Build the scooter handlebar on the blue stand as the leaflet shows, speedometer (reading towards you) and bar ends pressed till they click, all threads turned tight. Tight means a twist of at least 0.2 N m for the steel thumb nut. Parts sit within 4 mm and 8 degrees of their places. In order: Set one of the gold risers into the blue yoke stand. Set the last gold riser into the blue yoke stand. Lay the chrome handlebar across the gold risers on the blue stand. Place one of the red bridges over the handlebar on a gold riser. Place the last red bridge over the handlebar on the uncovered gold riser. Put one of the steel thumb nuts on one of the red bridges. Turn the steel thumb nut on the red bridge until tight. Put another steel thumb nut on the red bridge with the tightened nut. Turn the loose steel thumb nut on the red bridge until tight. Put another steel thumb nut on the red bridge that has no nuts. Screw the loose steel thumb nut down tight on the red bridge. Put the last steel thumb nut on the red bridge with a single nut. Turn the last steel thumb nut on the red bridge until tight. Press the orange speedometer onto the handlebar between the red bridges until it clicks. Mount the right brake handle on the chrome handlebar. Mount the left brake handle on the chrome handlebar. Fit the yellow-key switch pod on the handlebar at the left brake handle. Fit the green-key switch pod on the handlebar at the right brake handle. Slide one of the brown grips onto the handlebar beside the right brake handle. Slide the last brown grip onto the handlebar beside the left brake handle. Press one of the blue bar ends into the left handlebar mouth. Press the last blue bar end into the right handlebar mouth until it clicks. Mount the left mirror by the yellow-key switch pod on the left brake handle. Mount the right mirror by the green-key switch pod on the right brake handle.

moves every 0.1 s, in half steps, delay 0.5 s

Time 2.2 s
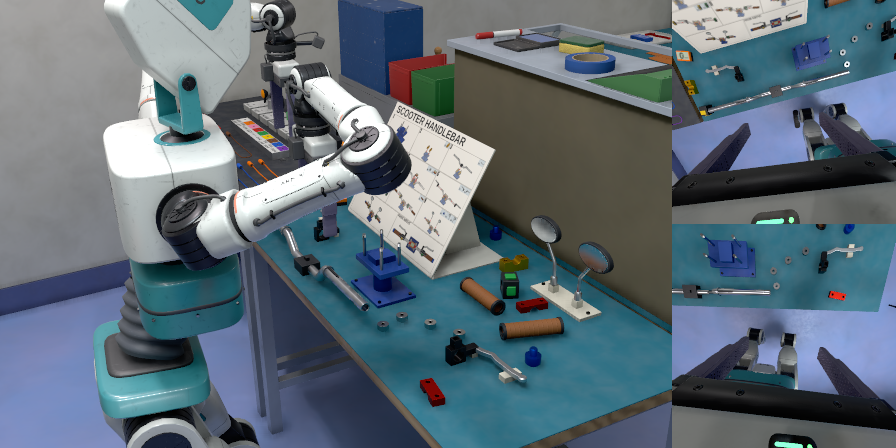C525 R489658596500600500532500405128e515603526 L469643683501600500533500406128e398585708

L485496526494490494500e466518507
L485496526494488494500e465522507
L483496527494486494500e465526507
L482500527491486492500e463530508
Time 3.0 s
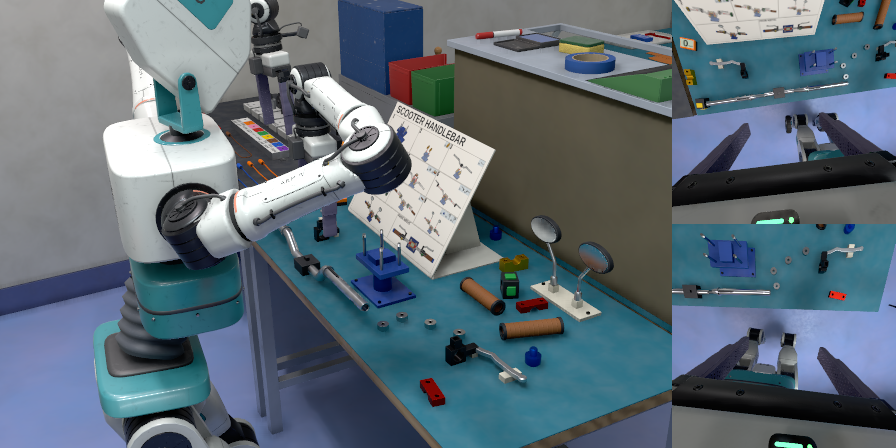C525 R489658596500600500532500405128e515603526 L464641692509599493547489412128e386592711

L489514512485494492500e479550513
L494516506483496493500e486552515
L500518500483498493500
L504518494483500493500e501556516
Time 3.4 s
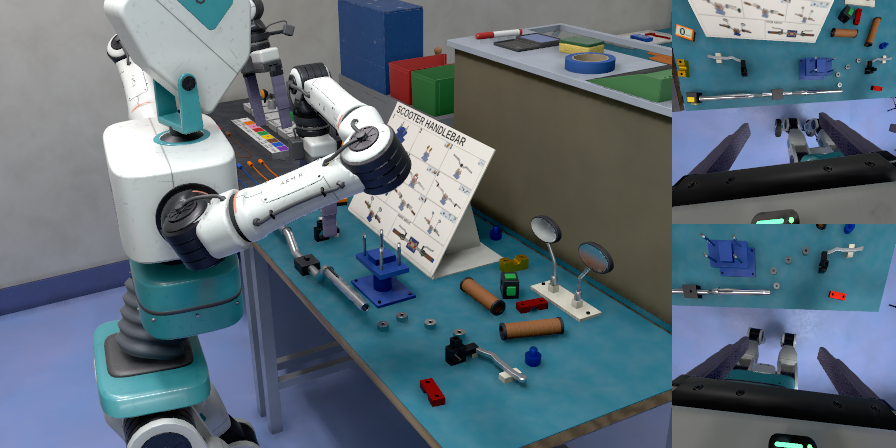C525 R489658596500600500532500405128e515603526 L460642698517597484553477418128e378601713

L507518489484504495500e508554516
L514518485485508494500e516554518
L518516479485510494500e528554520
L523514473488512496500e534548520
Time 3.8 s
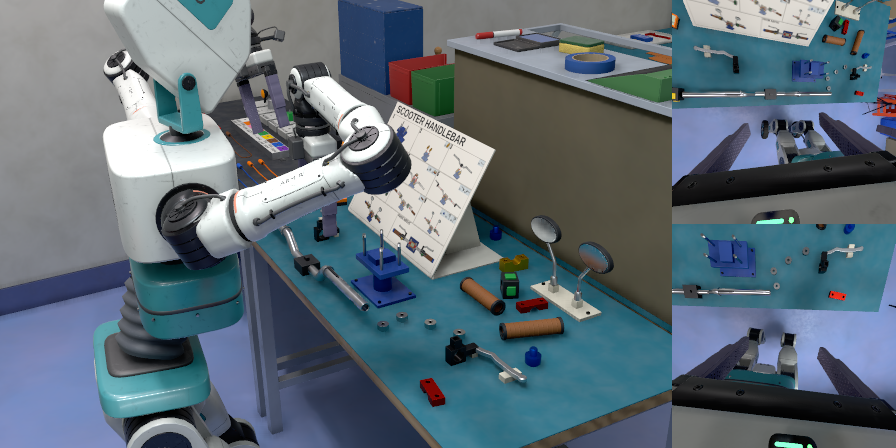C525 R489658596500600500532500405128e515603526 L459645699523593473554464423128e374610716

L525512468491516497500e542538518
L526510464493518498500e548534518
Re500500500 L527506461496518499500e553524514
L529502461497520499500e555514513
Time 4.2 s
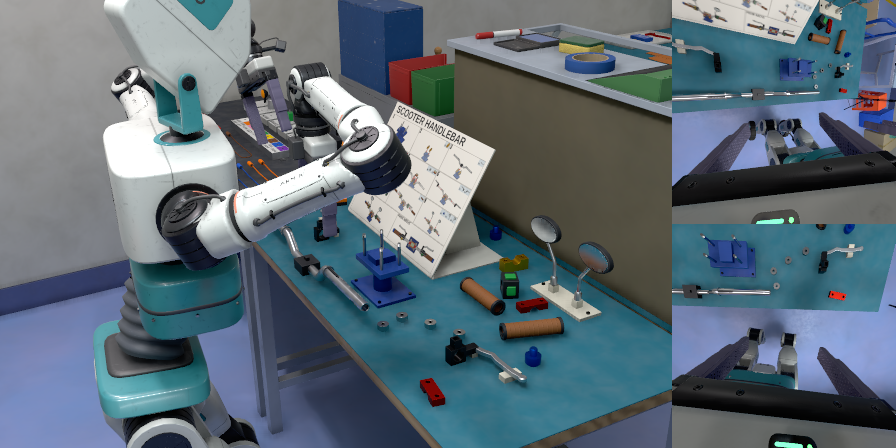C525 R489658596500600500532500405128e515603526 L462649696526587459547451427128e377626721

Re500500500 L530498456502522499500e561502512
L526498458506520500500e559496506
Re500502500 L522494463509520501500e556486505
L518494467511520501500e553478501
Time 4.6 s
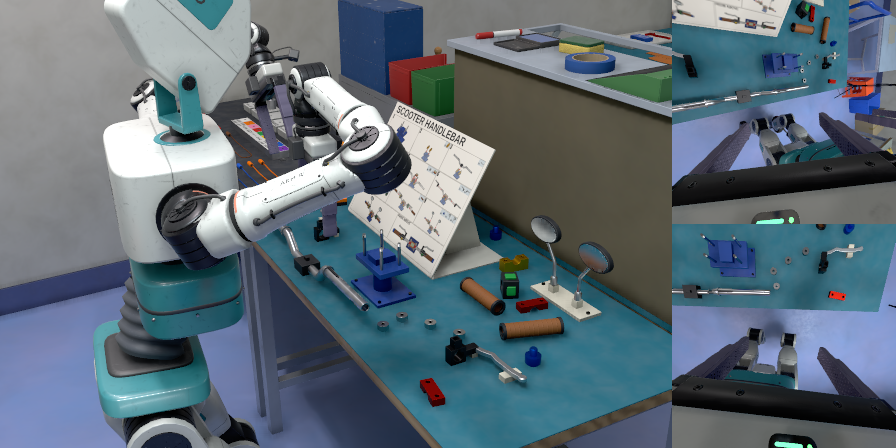C525 R489658596500600500532500405128e515603526 L467652689523584451538446425128e385632724

L517494469513518502500e550468498
L516494472516516503500e547466497
L514492479518514503500e542462494
L511492484520512502500e535460493
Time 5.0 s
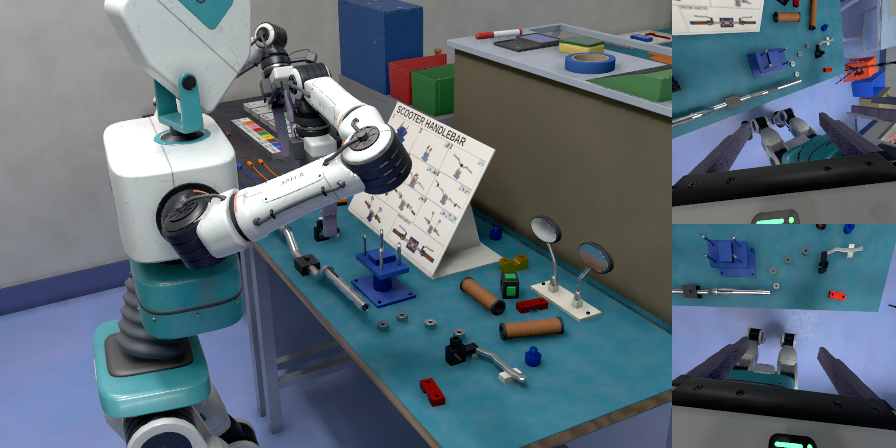C525 R489658596500600500532500405128e515603526 L473651679513586451524449417128e401632726

L508492487520510502500e530458490
L507492489520508502500e525454487
L507490496520506502500e520452485
L504490499520506502500e516454484
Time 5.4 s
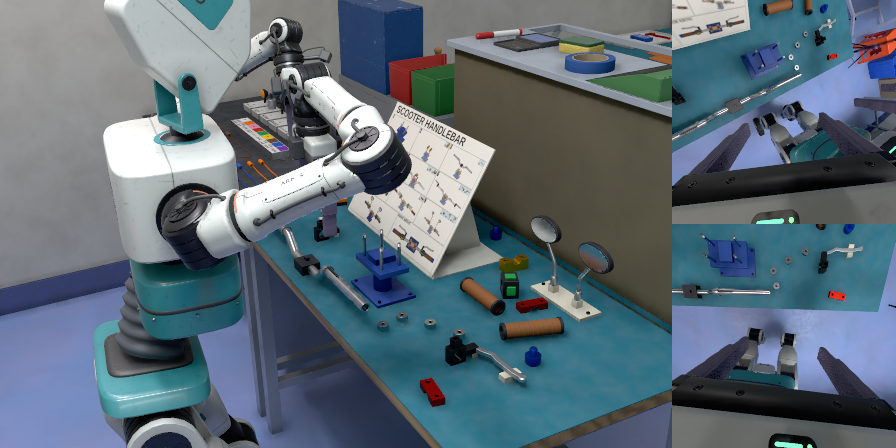C525 R489658596500600500532500405128e515603526 L476650674507591459515459410128e410626726

L503490501520504502500e512458485
L502490506517502501500e508460485
L502490506517502501500e506464485
L502490506515500501500e506468485
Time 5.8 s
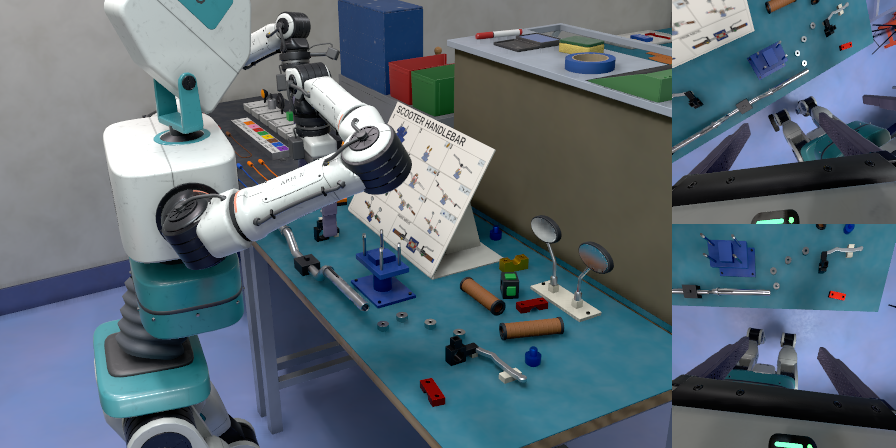C525 R489658596500600500532500405128e515603527 L478648671502596473509473404128e417617724

L500492506513500500500e502472487
L500494506511500501500e499476490
L500494506509500501500
L499494504506500500500
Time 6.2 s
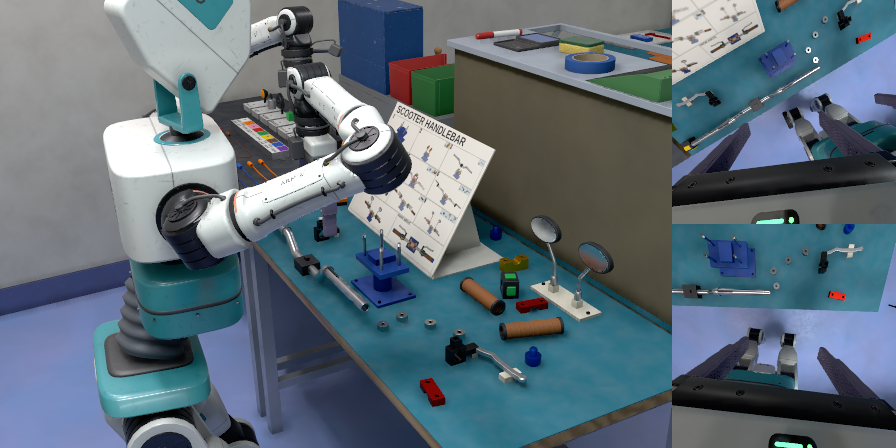C525 R489658596500600500532500405128e515603526 L479646672501599487507487401128e420607720

L499498503504500499500e496490495
L501498502502500499500
L500498500
hold
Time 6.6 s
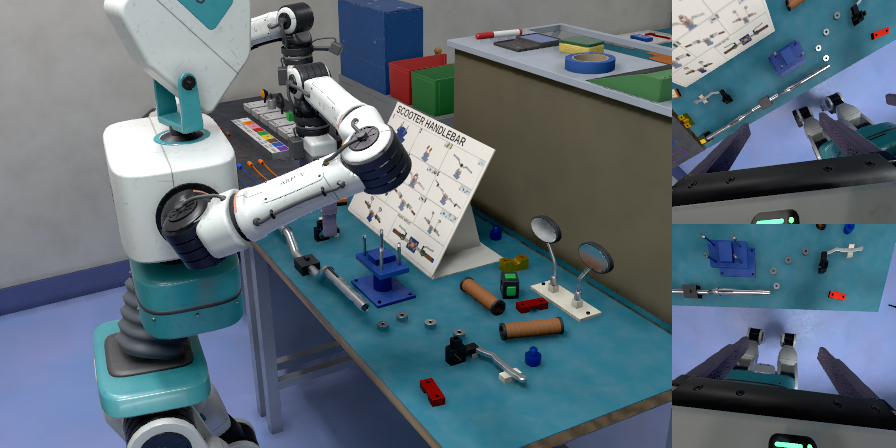C525 R489658596500600500532500405128e515603526 L479644673500600497507497400128e421600717

hold
hold
R519498500501494496500
R542498499504488492500
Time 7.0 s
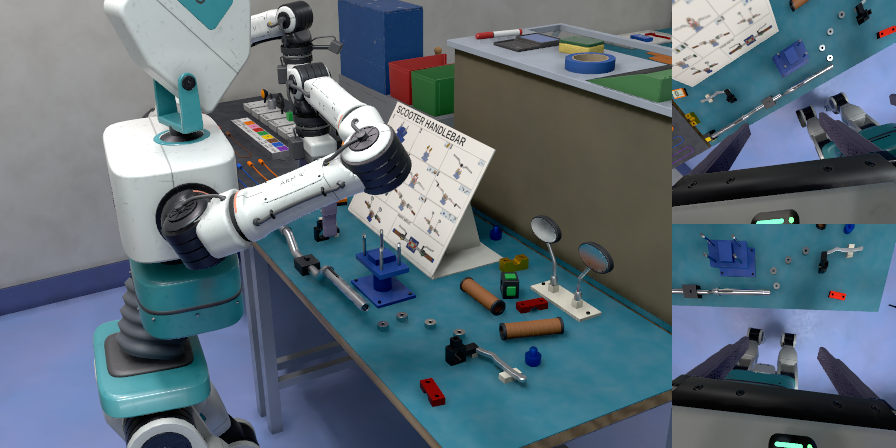C525 R489658596500600500532500405128e515603526 L479643674500600500507500400128e421598716

R565496500506480487500
R584494500509474482500
R593494501512468479500e499520458
R597494502513464477500e496522451
R599492501515464476500
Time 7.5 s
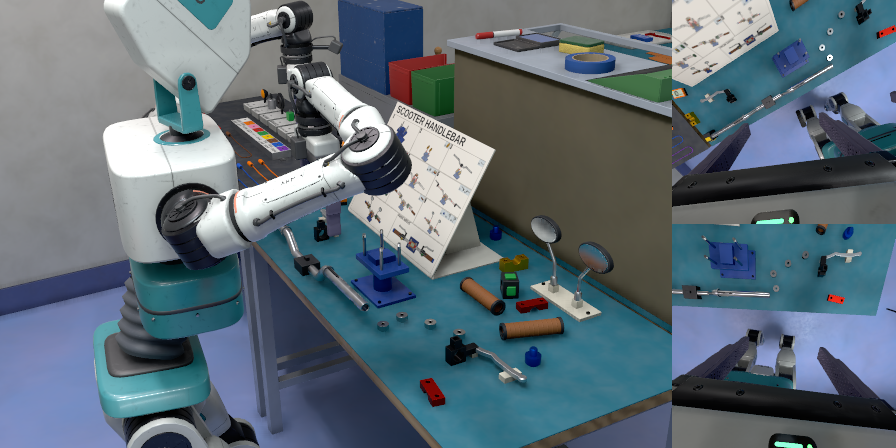C525 R492658596502600501535500407128e515603526 L479643674500600500507500400128e421598716

R597492502518464477500
R591492502516466480500
R583492502514472485500
R562494503511480488500
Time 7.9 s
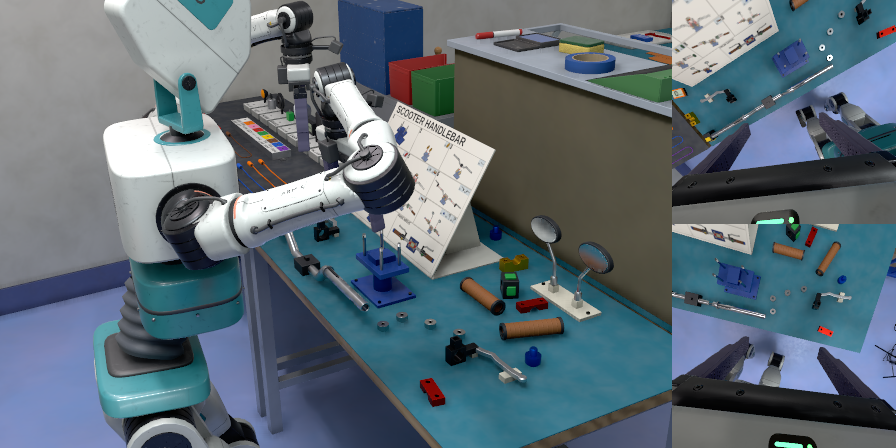C525 R510656596514598510555501416128e516607519 L479644674500600500507500400128e421598716

R540496501508486491500
R520498502
hold
R500500500
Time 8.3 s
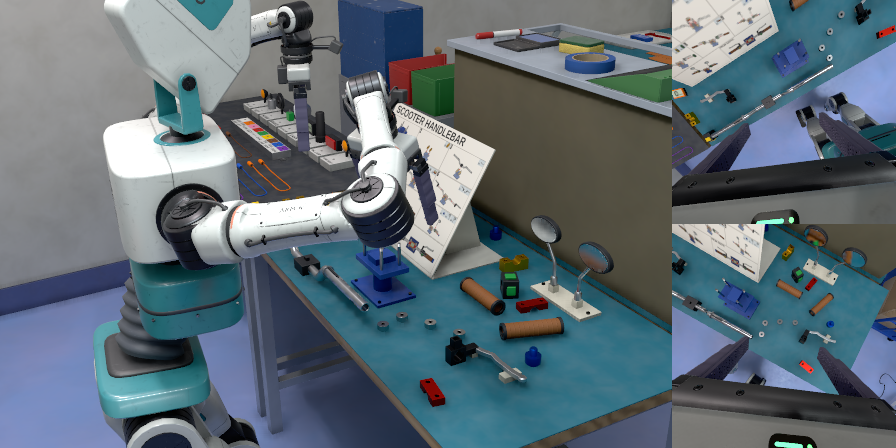C525 R531655596524593527575500434128e515615508 L479643674500600500507500400128e421599716

hold
hold
hold
L497512518500494500460
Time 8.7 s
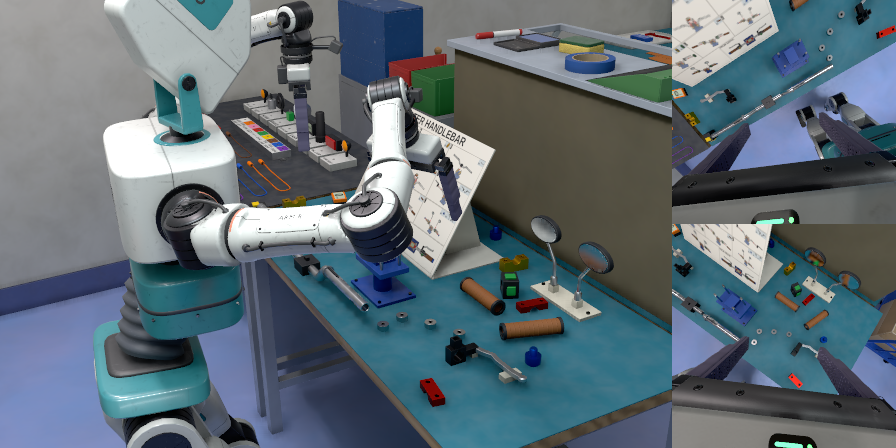C525 R539654597525591534580500440128e514619504 L479643674500600500507500400128e421598716

L495526537499486498460
L493540561501478497460
L490548577501470496463
L488554584501464496500e445548525
L489558588503462495500e445544518
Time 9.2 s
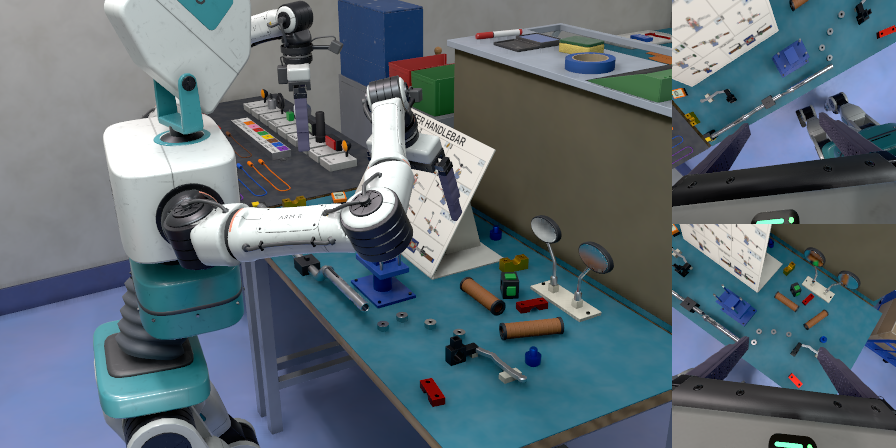C525 R539654596525591534580500440128e514619504 L479644674500600500507500400128e421598716

L489556588504460494500
L489556588504460494500
L487556589504458494500
L487556589504456494500
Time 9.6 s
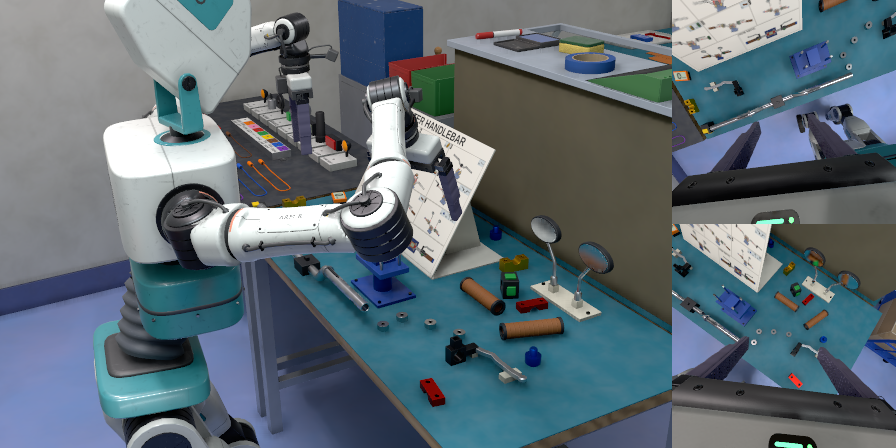C525 R539654597525591534580500440128e514619504 L477655691503600500530499405087e410609722

L487556589505454496500
L487556589507454496500
L487556589507454496500
L488556590507454496500
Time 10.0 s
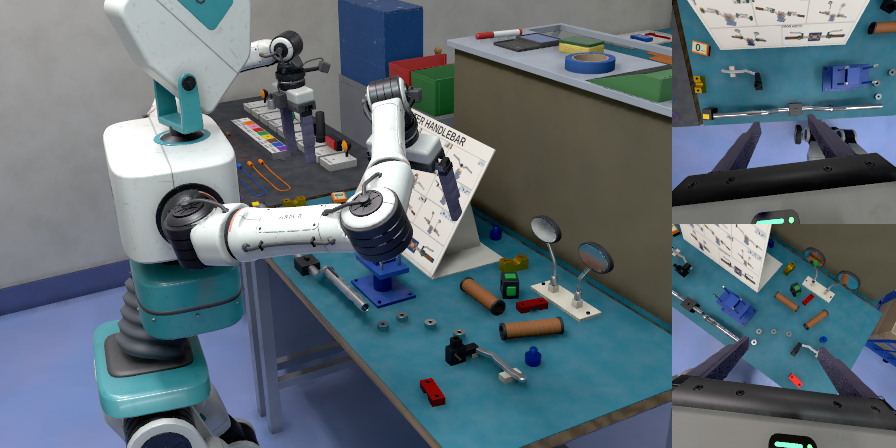C525 R539654596525591534580500440128e514619504 L474666708506600503555500416087e402617725

L488556590508454497500
L485556589508454497500
L485556587508454497500
L485556589508456497500
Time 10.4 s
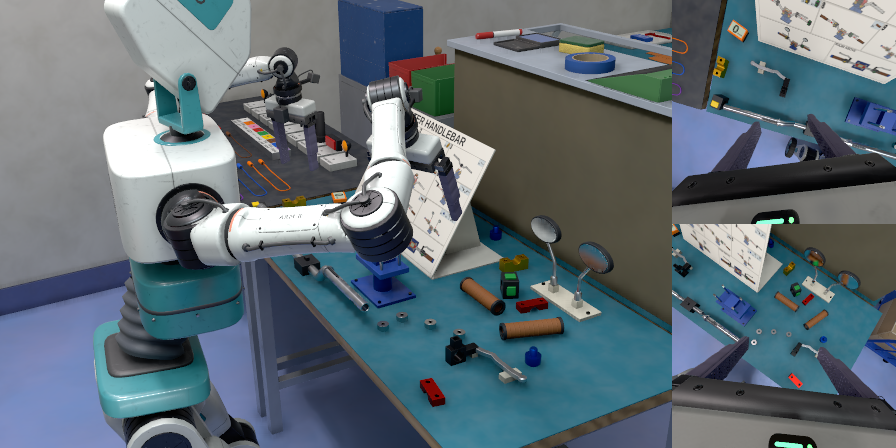C525 R539654596525591534580500440128e514619504 L471680730507599510583500444087e393628725

L487556589508458499500e519492500
L487556589508458499500
L487552589508460499500
L486556587506462500500
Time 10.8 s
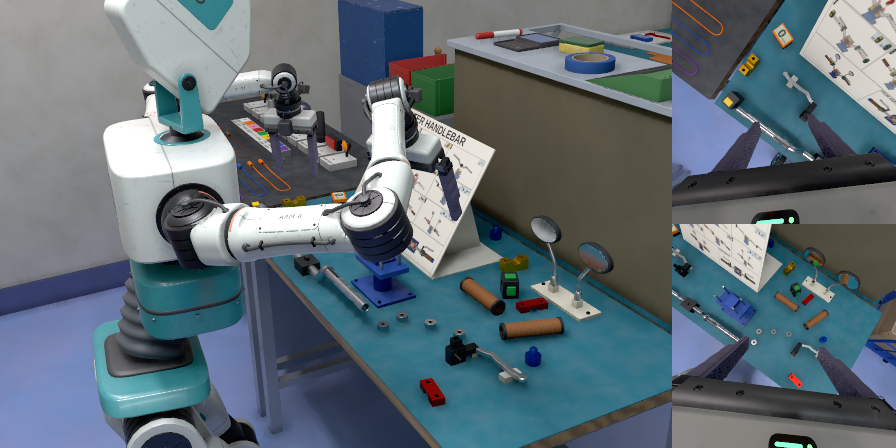C525 R539654596526591534580500440128e514619504 L468693750504599517597500477087e391630725

L488554584506466500500
L490550577506470500500
L492538559504478499500
L496524539504486499500
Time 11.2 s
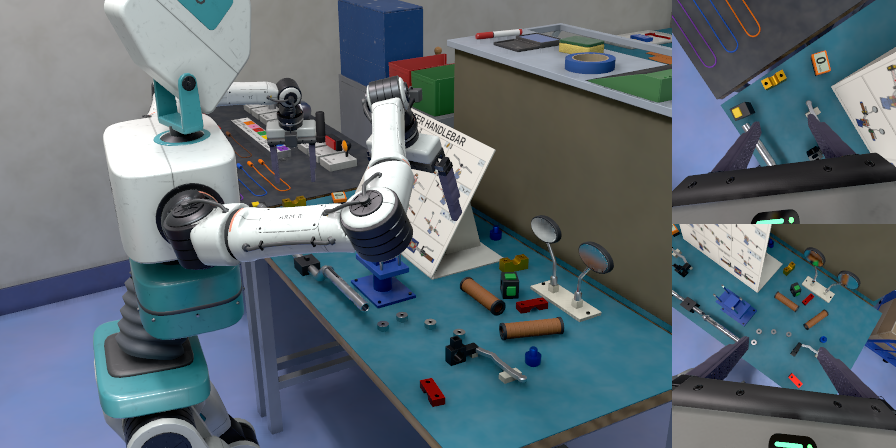C525 R539654596526591534580500440128e514619504 L464706770497597522600501509087e398629726

L500512519502494499500
L504504505
hold
L502498499
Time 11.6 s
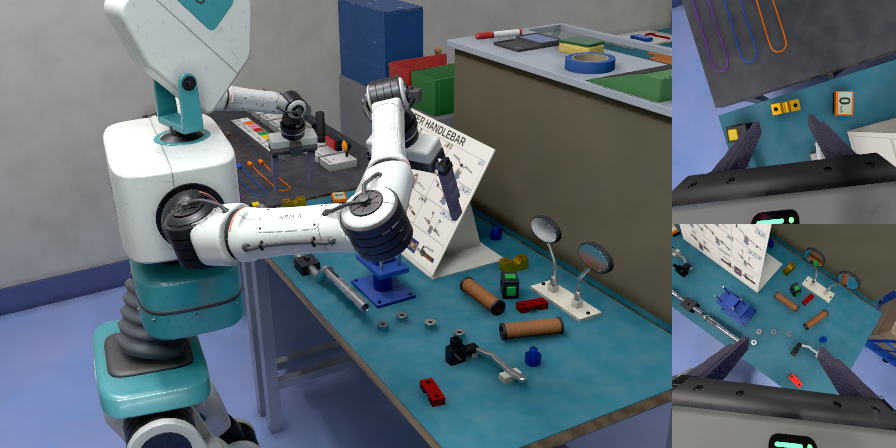C525 R539654597526591534580500440128e514619504 L461717787491597524595501532087e410630726

hold
hold
hold
L499518504
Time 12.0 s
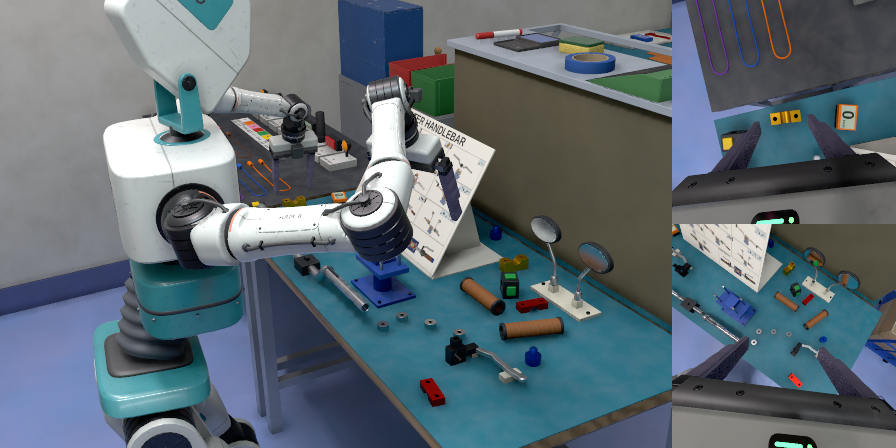C525 R539654596526591534580500440128e514619504 L461718789491597524594500535087e413631726

L499538511
L500548513
L498550513
L499540511
L498528507
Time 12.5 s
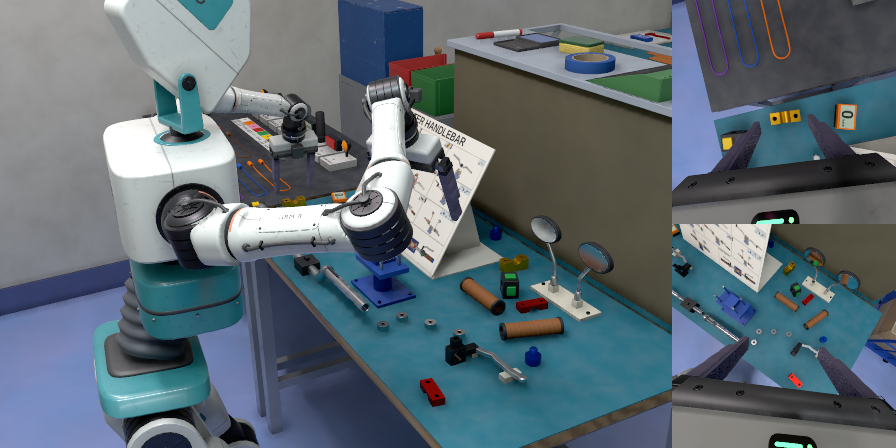C525 R539654596525591534580500440128e514619504 L461718790491597524594500535087e413632726

L499514503
hold
L500500500
L500500500500500500460
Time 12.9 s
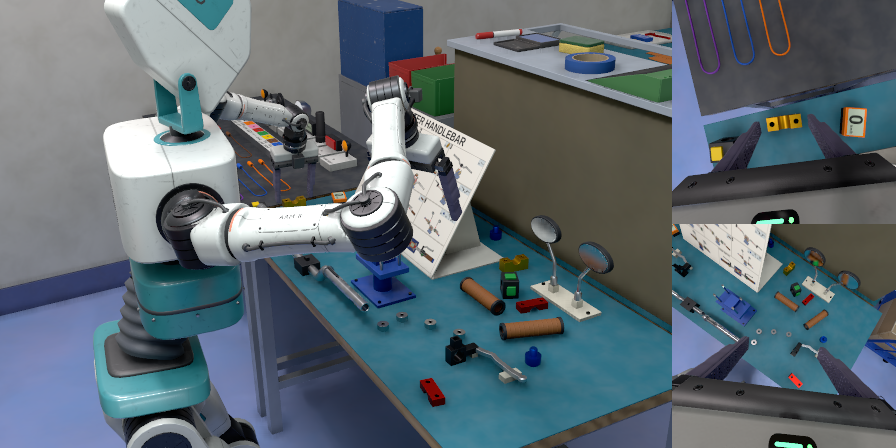C525 R539654596525591534580500440128e514619504 L461729792491597524594500535087e419637725

L500500500500500500460
L500500500500500500460
hold
L500500500500500500460
L500500500500500500490
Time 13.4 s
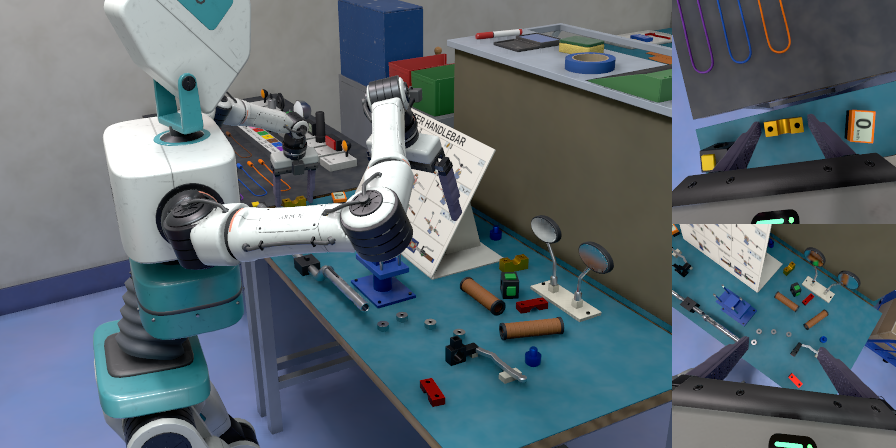C525 R539654596525591534580500440128e514619504 L461732793491597524594500534087e420638725

L500496500500500500490
L500480500500500500490
L500460500
L500454500
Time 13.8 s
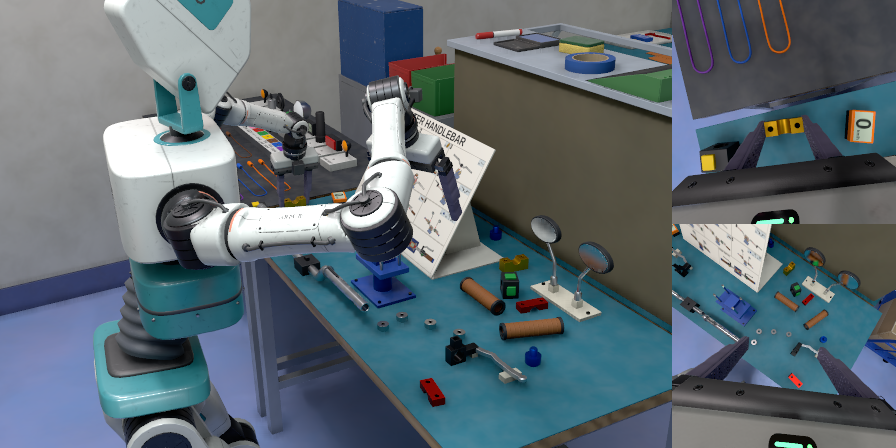C525 R539654596525591534580500440128e514619504 L461732793491597524594500534065e420638725

L500458500
L500476500
L500492500
hold
hold
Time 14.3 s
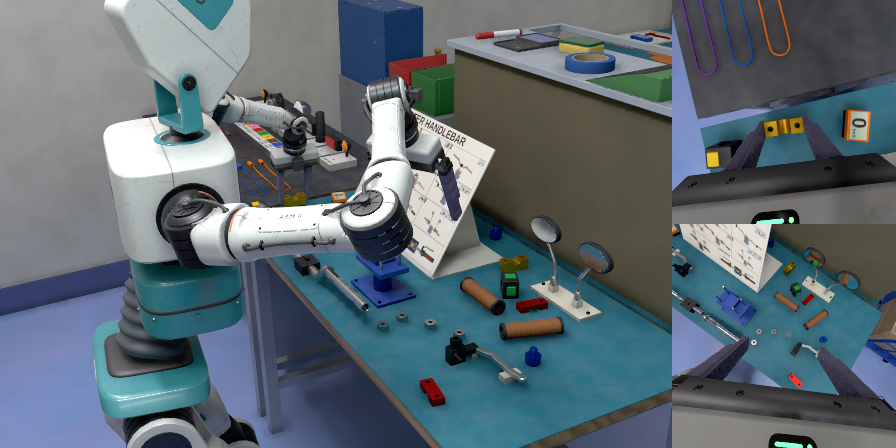C525 R539654597525591534580500440128e514619504 L461727793491597524594500534065e418636725

L511494482
L523486461500498500500
L533480441
L542478423
L546476411500498500500
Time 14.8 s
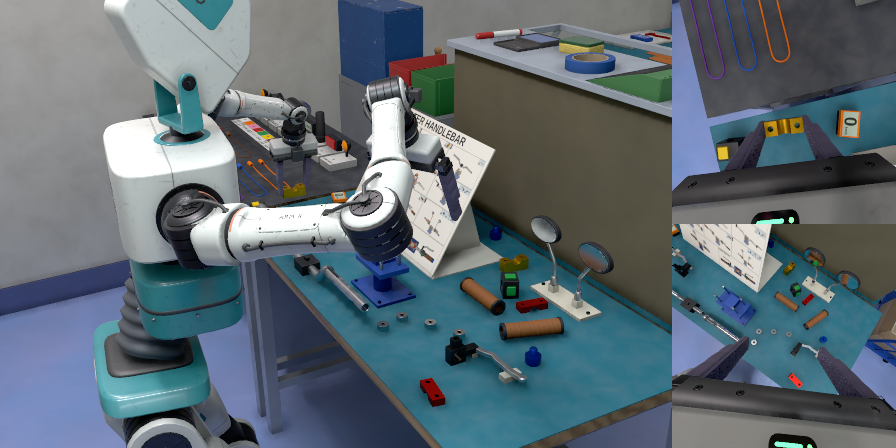C525 R539654597525591534580500440128e514619504 L461722793491597524594500534065e416634726

L545476407
L543476406497498499500
L543478406497498499500
L543478406498498501500e526480496
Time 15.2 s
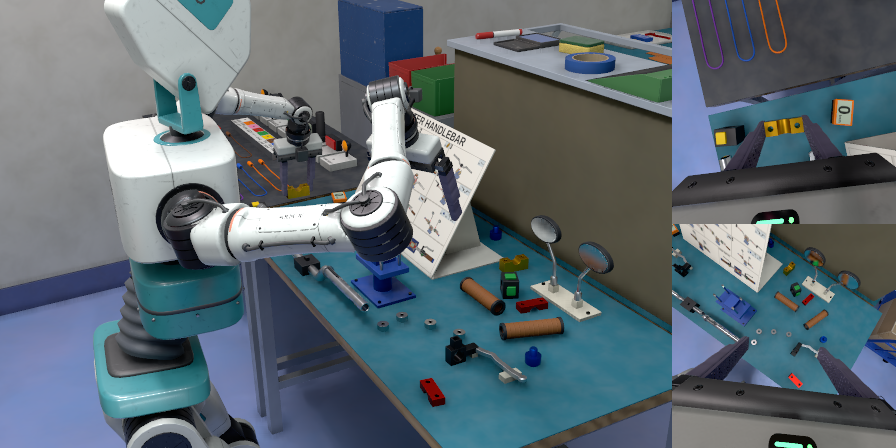C525 R539654597525591534580500440128e514619504 L465719785491596525594500535065e414631726

L543478406498498501500
L541476407500496500500
L541474407
L541474407498498501500
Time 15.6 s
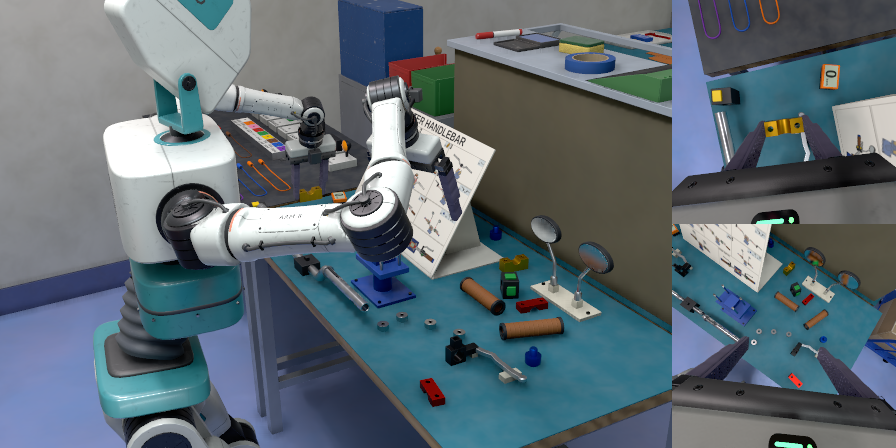C525 R539654596525591534580500440128e514619504 L475714765491596525593499536065e412629726

L543472406498498501500
L543472408500498500500e551474481
L543472408500498500500
L543470408498496501500
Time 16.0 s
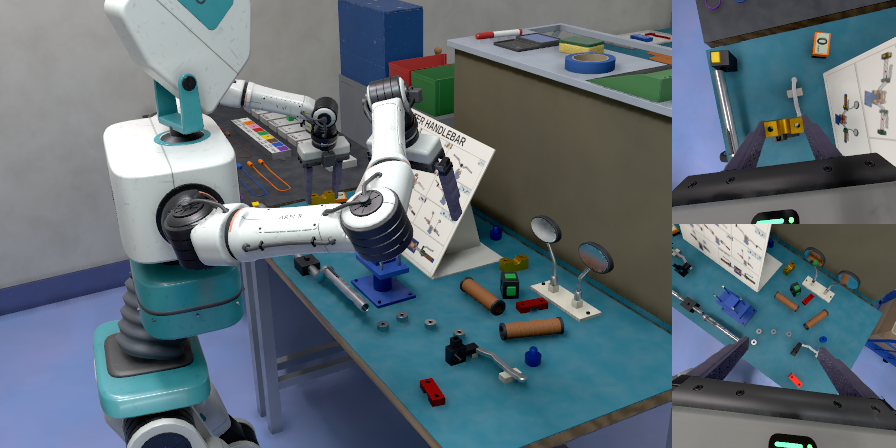C525 R539654597525591534580500440128e514619504 L485708741490596525592499539065e420624724

L543472408
L543474408499498498500
L541474408
L541478407500498500500e563482454
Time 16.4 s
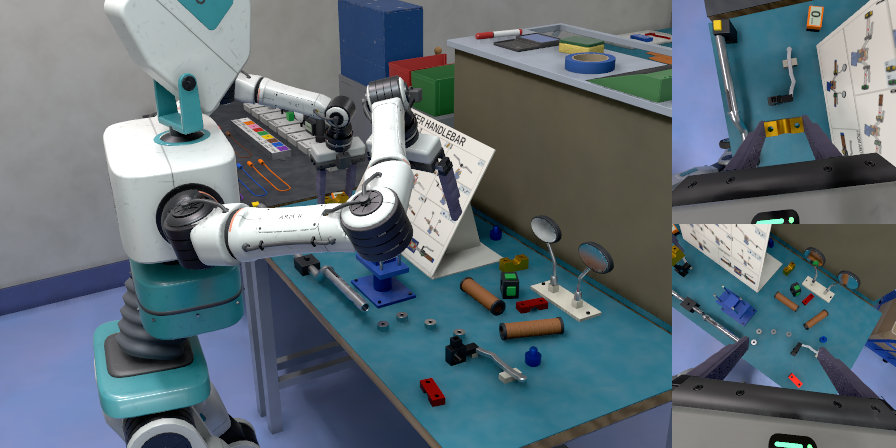C525 R539654597526591534580500440128e514619504 L494703723490596525592500540065e429620722

L543482406e563482448
L539488409500498500500e558488447
L533496415
L521512443
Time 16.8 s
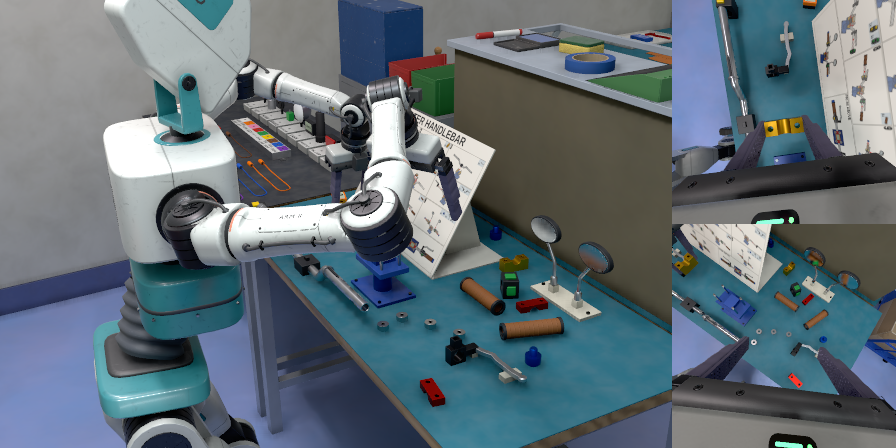C525 R539654597526591534580500440128e514619504 L505696700490596524591499542065e446616713

L510524473
L504520492497500499500
hold
hold
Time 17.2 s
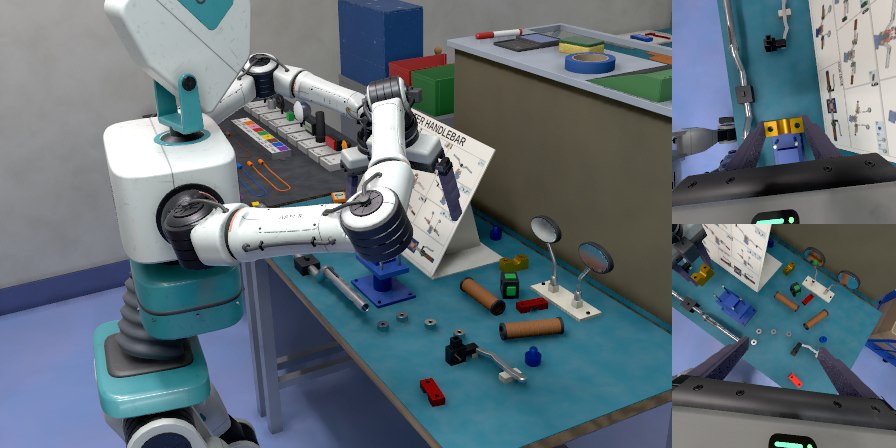C525 R539654596526591534580500440128e514619504 L513693680488596524590500544065e460613701

hold
hold
L498502501
L498506501
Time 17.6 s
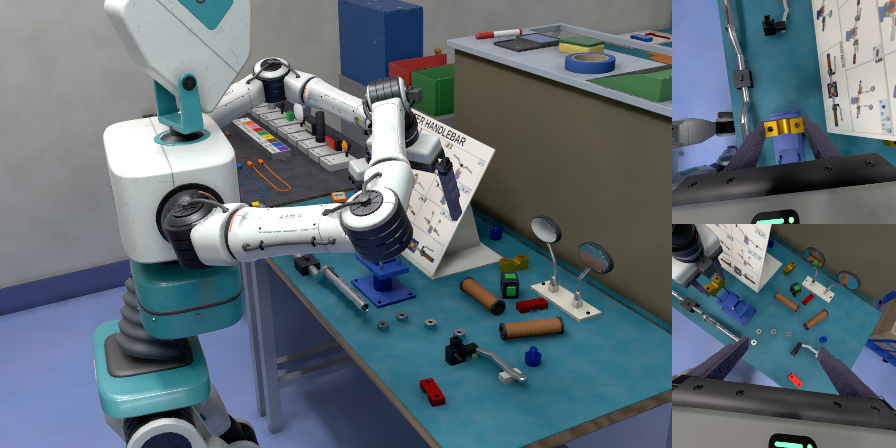C525 R539654597525591534580500440128e514619504 L516696674489597523590500544065e462615699

L498510501
L498510501
L500510500
L500510500
L500510500
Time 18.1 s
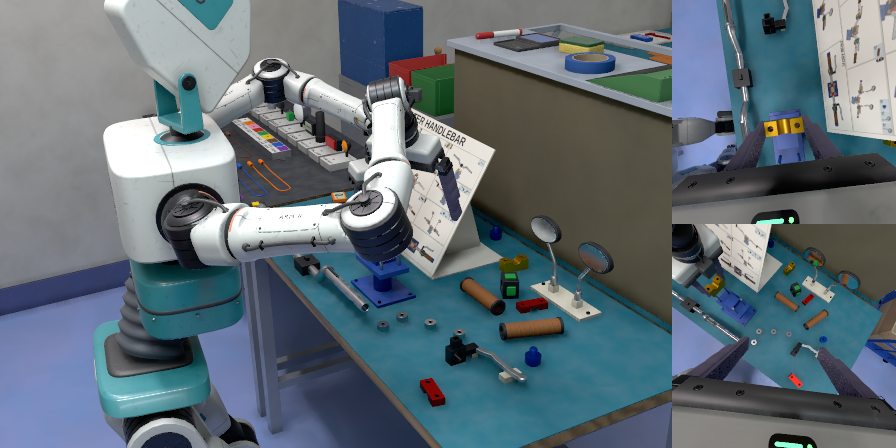C525 R539654596525591534580500440128e514619504 L515697674489597523590500544065e462615699

L500510500
L500506500
hold
hold
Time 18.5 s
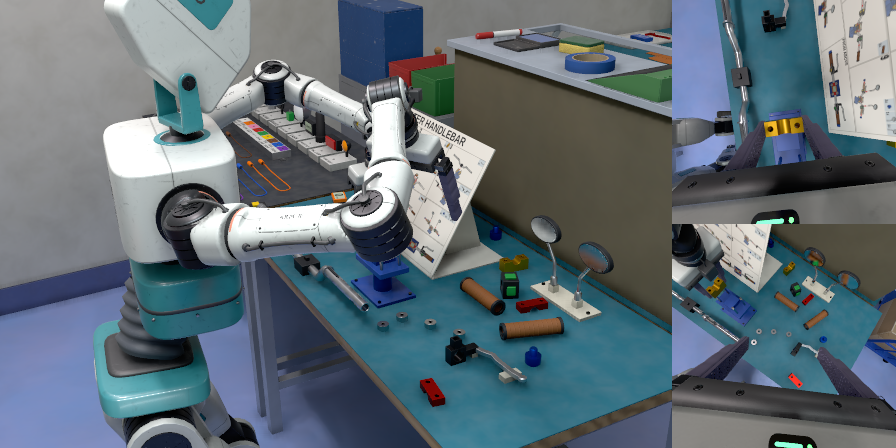C525 R539654596525591534580500440128e514619504 L515699674489597523590500544065e462617699

hold
L503506501
hold
L499506503
hold
L496498501
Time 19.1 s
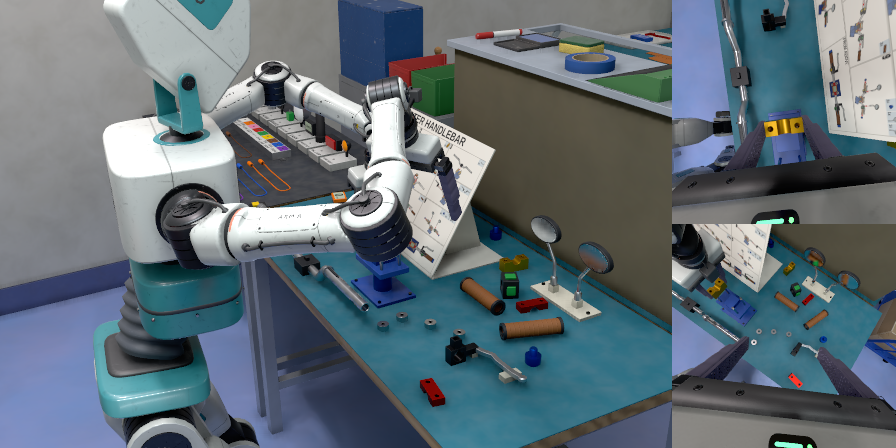C525 R539654596526591534580500440128e514619504 L515700674489597524590499544065e462617699

hold
L497498499
L499498498
L501500497
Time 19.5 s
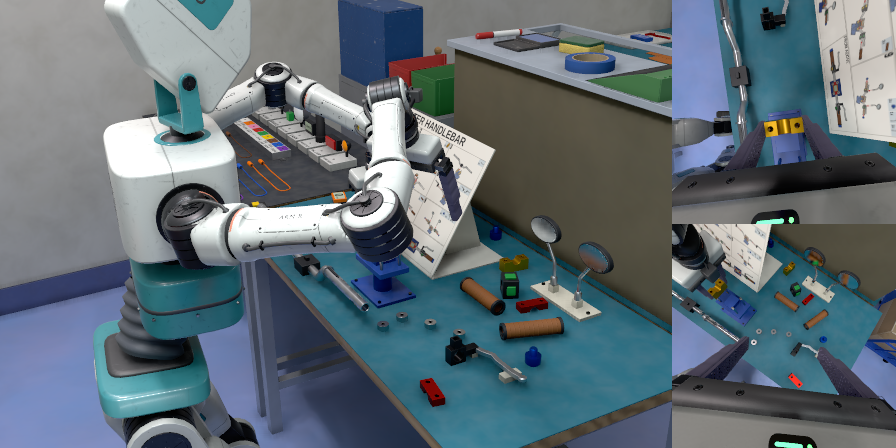C525 R539654596525591534580500440128e514619504 L515701674489597523590500543065e462617699

hold
L502500499
L503500501
hold
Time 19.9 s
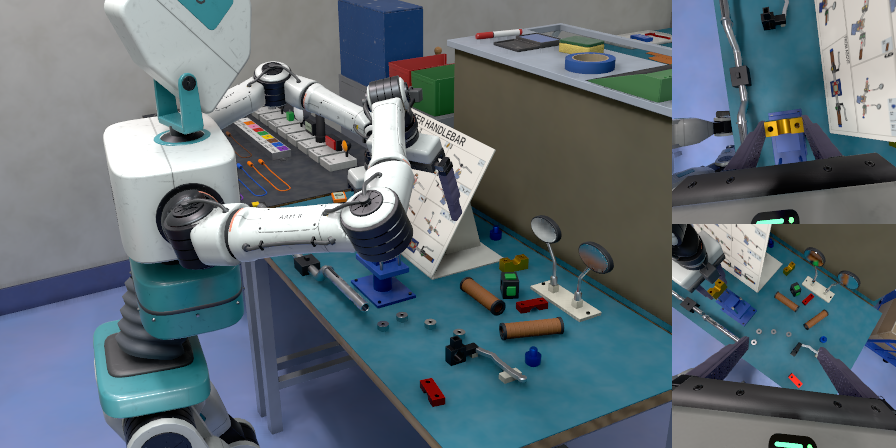C525 R539654596525591534580500440128e514619504 L515701674489597523590500543065e462617699

L501502502
L498504501
L498504501
hold
